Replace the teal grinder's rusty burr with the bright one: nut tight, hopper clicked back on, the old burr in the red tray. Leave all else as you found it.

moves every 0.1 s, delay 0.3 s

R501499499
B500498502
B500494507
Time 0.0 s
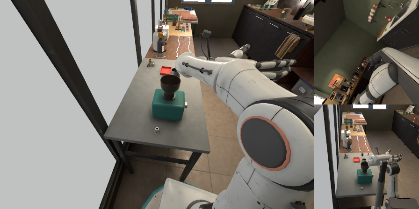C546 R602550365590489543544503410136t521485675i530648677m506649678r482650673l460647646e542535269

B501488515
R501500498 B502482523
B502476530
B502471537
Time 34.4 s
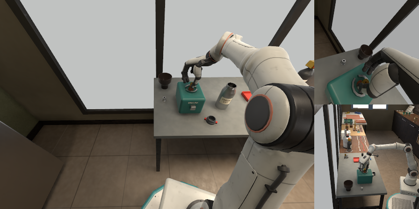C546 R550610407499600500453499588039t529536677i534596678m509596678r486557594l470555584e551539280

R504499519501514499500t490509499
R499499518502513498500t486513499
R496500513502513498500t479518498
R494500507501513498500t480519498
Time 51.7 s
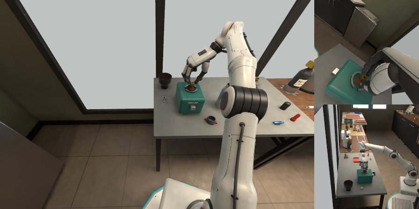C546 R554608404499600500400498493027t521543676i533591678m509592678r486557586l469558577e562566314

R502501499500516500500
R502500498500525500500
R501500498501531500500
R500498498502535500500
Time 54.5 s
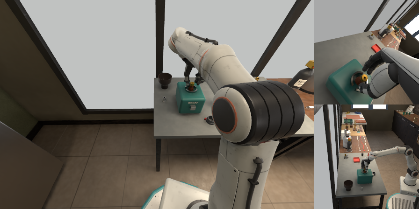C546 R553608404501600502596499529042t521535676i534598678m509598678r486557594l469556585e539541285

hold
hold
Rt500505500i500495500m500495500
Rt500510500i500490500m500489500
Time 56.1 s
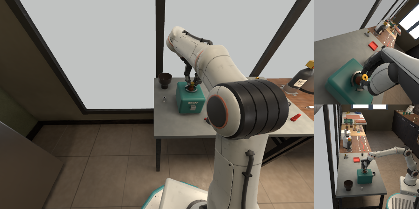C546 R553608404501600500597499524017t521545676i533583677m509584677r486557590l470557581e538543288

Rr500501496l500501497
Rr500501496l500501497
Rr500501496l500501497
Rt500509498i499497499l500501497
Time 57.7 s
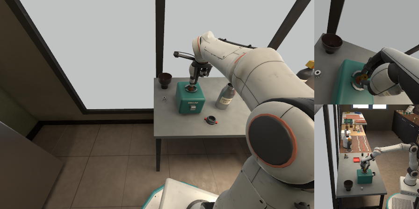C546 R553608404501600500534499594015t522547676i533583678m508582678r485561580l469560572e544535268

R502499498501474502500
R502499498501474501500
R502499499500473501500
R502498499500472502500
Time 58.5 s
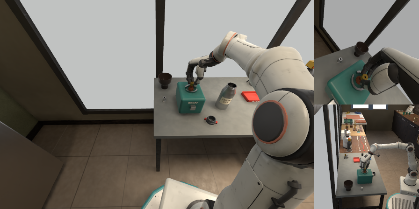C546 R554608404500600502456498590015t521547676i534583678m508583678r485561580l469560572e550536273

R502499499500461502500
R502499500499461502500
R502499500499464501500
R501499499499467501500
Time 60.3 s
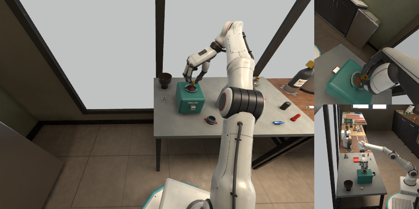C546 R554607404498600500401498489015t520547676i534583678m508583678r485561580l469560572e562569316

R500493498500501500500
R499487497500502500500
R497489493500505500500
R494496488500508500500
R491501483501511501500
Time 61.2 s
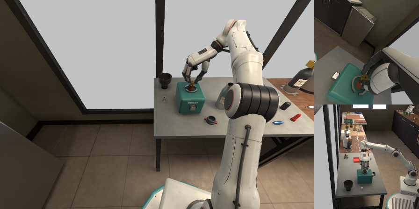C546 R551604399498600500400498500014t520547676i534583677m508583678r485561580l469560572e560557306

R488514480502514500500
R491514483502512500500
R494513489501508501500
R497513494500504501500
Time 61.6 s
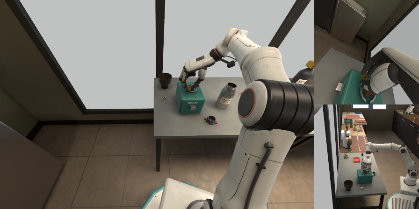C546 R546610391497600502402496520014t520547676i534583677m508583678r485561580l469560572e555544289

R499510497
R500506498
R501502499501500500500
hold
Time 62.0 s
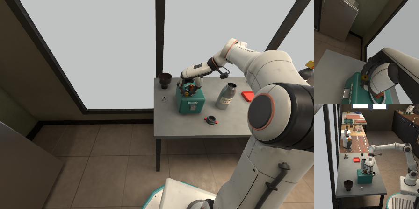C546 R543616387497600503406496533014t520546676i534582677m509582677r485561580l469560572e553539280

hold
R500501499t502507498i499496498m500497499
R500500499t501502500i500499500m500499500
Rt500499500i500501500m500501500
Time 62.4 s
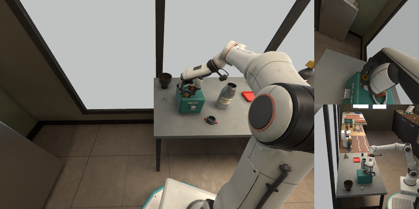C546 R543617387497600504406496533014t520547676i534582677m509582677r485561580l469560572e553539280

R501499499t500499500i500501500m500501500
R501493499t500498500i500502500m500502500
R502485500500501500500t500497500i500502500m500502500
R506476507500507500500t501494500i500507500m500507500r500499502l500499502
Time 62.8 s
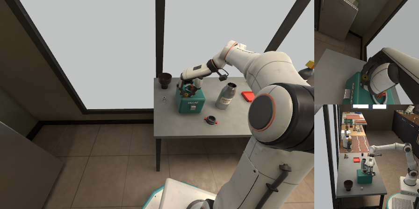C546 R543617387497600504406496533016t520546677i534583678m509583678r485561580l469560572e553539280

R511472516499513500500t501490500i500512500m500512500r501496505l500500504
R517475525499518500500t501491500i500512500m500512500r500497509l500498505
R520482529499520500500i500508500m500508500r500500506l501497508
R519490526499518500500m500504500r500500504l501498505
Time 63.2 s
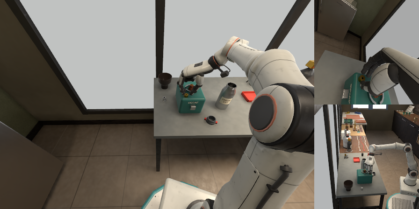C546 R544612388497600504407496537023t520542676i534586678m509586678r485560580l469560573e553539279

R516495521500515500500r500500503
R509502512501510500500r500500503l501500502
R504505504501506500500r500500503
R501505500r500500503l500500502
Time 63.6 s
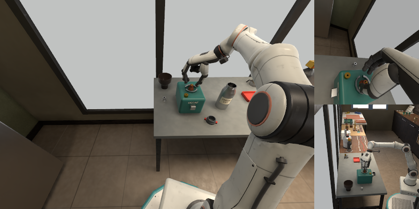C546 R551603399497600502421497561043t521534676i534598678m509598678r486558588l469557581e555541283

Rl500499502
Rr500500502
Rl501499501
R500501499t500503500i499499500m500498500
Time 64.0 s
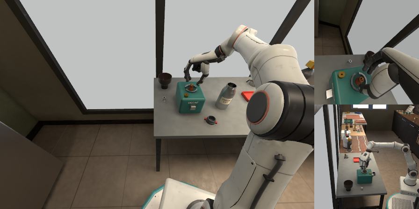C546 R554605403497600502428496569044t521533676i534598678m509599678r486557592l469557583e555541284

R501509500t500508500i499493500m500492500
R501517501t500512500i500489500m500489500
R501519501t500511500i500489500m500489500
R500514499t500510500i500489500m500488500
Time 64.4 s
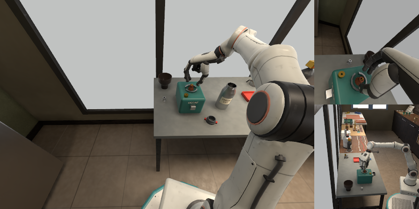C546 R554605403497600502427496569044t521534676i534598678m509599678r486557594l470556585e555541284

R500507498t500503500i500497500m500498500
Rt501503499i500499499m500499499r500500499l500500499
Rt501508497i499498499m500498498r500500496l500500496
Rt501511496i499495498m500495497l501500496
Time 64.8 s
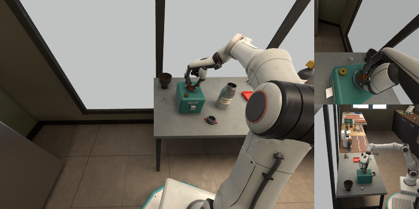C546 R554613404497600502427496569015t521548677i534585678m509584678r486557594l470556585e555541285

R500499499t501507498i499496499m500496499r500500496l501501496
Ri499494499m500496499r500500496l501501496
Rt500507498r500500496
R500498499t500508498m500496499r500501496l500501497
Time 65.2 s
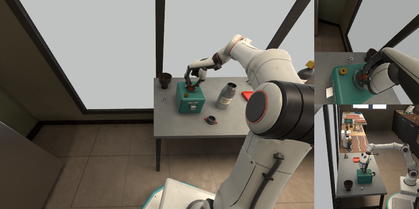C546 R554613404497600502427496569013t522550675i534585677m509584677r486557590l470556581e555541285

R501493499t500509497i499494498m500495498r500501496l500501497
R501487499t500510497r500501496l500501497
R501478499t501511497m500494498r499501496l500501497
R502471499500501500500i499494498l500501497
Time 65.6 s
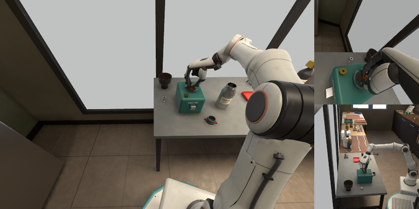C546 R554613404497600502427496569013t521550676i533584678m509584677r486558585l470557577e555541285

R511466501501506500500r499502498l500501498
R523467502501511500500t501512497r500502498l500501499
R538476504501515500500t501513496i499493498
R550485506501518500500m499494497r500502499
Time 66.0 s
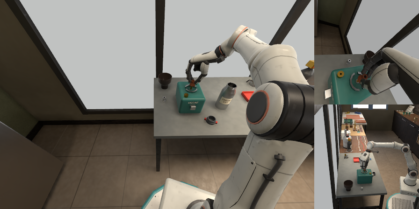C546 R555603404497600503429496570013t522549676i534584678m509583677r486559581l469559573e555541284

R554494507502518500500
R555498507502518499500
R556501507502517499500
R556504507502517499500
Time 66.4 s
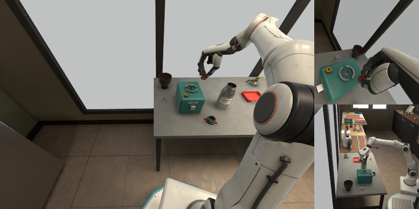C546 R572594406497600505447495585012t522550676i534584678m509583677r486561579l469559572e558541283

R555507507502516499500
R555507507502516499500
R555509508502516499500
R555510508502516499500
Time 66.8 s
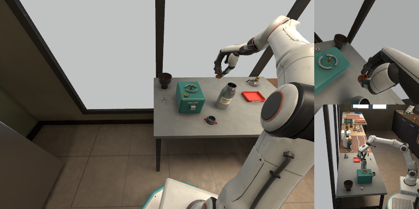C546 R596595410499600507470493595012t522550676i534583678m508583677r486561579l469559572e563543284

R555512507502516499500
R553513507502516499500
R553514507502516498500
R553516508502516498500
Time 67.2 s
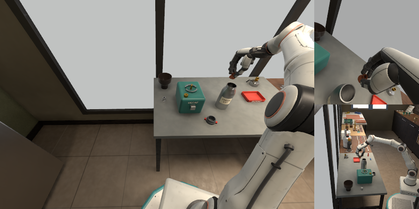C546 R620599413500600509494491599012t522550676i534583678m508583677r486561579l469559572e570547288

R553518508502516498500
R551519508502515499500
R552521507502516499500
R551524507502516498500t500512496
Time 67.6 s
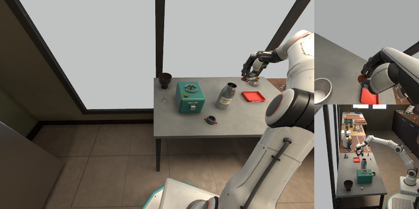C546 R643606417503599511517489598012t522550676i534583678m508583677r486561579l469559572e578554293

R548527507502516498500
R546530507502516499500
R540534507501515499500
R533536506501513498500
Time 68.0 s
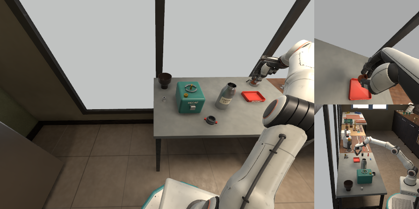C546 R665615420505599512539487591012t521550676i534583678m508583677r486561579l469559572e587565300

R522534504501510498500
R513529502501508498500
R505523501501505498500
R500515500
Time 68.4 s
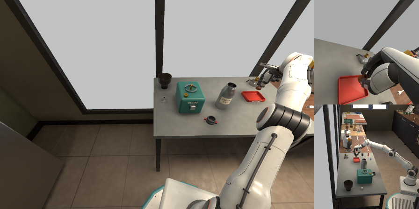C546 R682630422507599512557486581012t521550676i534583678m508583677r486561579l469559572e595579306

R498506500
R498501500
hold
hold
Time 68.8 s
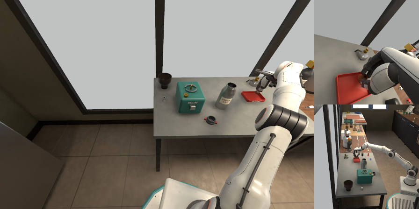C546 R685638422509599512562485577012t521550676i534583678m508583677r486561579l469559572e595581307

R499499499
hold
R498502499
R495509497
R493514496
R492517496
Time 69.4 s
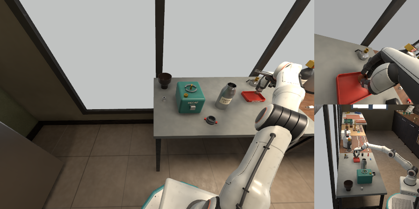C546 R684639423510599512561484577012t521550676i534583678m508583677r486561579l469559572e595581307

R493514496
R494510497
R497504498
R498503499
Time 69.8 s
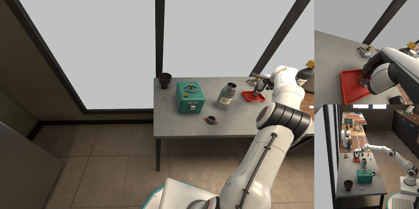C546 R682645422510599512561484577012t521550676i534583678m508583677r486561579l469559572e594578306

hold
hold
Rt500511497i498492497m500492496
Rt500505499i499496499m500496499
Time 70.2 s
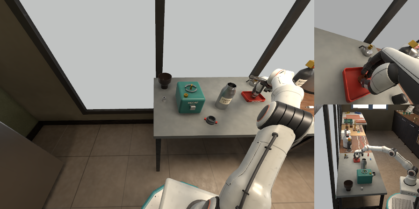C546 R681647421510599513561484577012t521551675i534583678m508583677r486561579l469559572e593576305

R499501499t501500500i501500500m500500501
R499500499t500499500i500501500m500501500
Rt500499500i500502500m500502500
R499495499t500498500i499502500m500502499
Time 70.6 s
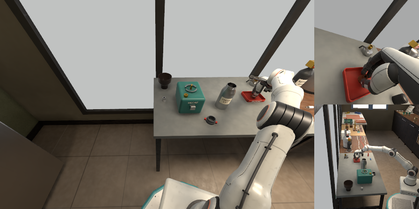C546 R681647421510599513561484577012t520550675i534583678m508583677r486561579l469559572e593576305

R499487499t500497500i500503500m500503500
R498474499500499500500t500491500i500510500m500509500r500497504l501497503
R494463499500498500500t501487501i500512500m500512500r500498504l500498504
R487456499500496500500r500497509l501497508
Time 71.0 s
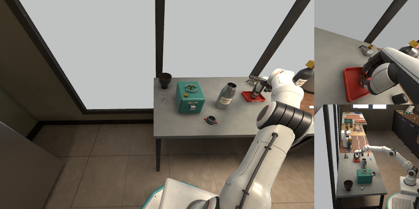C546 R681647421509599512561485577017t521548676i534586678m508586678r486561579l469559572e593576305

R476453499499494500500r500500506l500500505
R466457497498492501500r500499504l501499503
R460462497499492501500t500499500i500501500r500500503l501500502
R456466496499492500500r500500503l501500502
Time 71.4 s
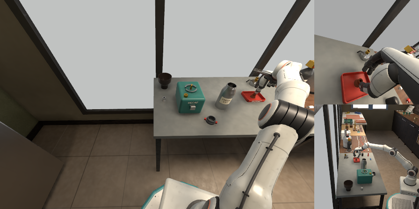C546 R678633421509599513559484579040t521536676i534597678m508597677r486559585l469557577e591572304

R452470497499491500500m501501500r500500503l501500502
R450474497498491501500r500500503l500500503
R449478496498491502500
R448481496498492501500r500499502
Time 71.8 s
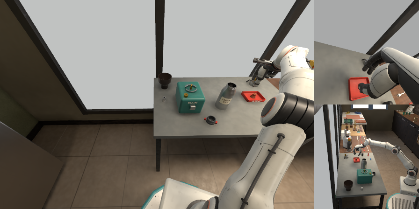C546 R662617420508599512549485586043t521534677i534599678m508599677r486558590l470556581e583561298

R448483496499492501500l501499501
R447484497499491501500
R447486496498491501500
R445488496498491501500
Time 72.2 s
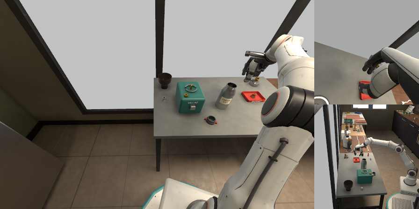C546 R640607419507599512538487591044t521534677i534599678m509600677r486558593l469556584e573550292

R445491496498491502500
R446492496498491502500
R446494497498492501500
R445495497499492501500
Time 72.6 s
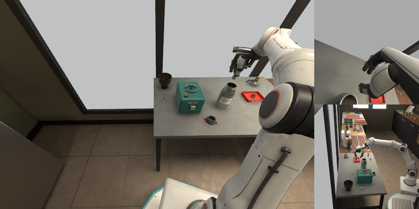C546 R617601418505599511526488596044t521534677i534599678m509600677r486557594l470555585e564544286

R445497496499491501500
R447498496499491501500
R446500496498491501500
R446502496498491501500
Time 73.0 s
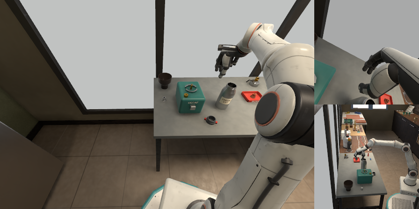C546 R596599417504599509515490598044t521534677i534599678m509600677r486557594l470555585e557540281

R445504496499491501500
R446506496499491501500
R448508496499492501500
R448512497499491501500
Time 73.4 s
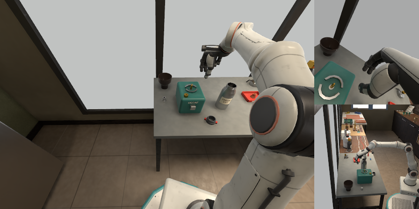C546 R570599416502600508501492600044t521534677i534599678m509600677r486557594l470555585e551538277

R449515497499491501500
R449519496499491502500
R453523496499492502500
R456529496499492501500
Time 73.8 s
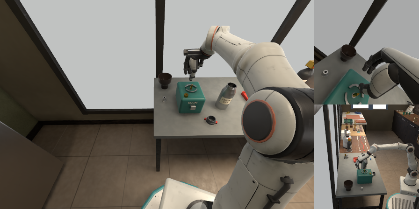C546 R547603415501600507488494599044t521534677i534599678m509600677r486557594l470555585e547537276

R460535497499492501500
R466538497500493501500
R476541497500494501500
R485539498500495501500
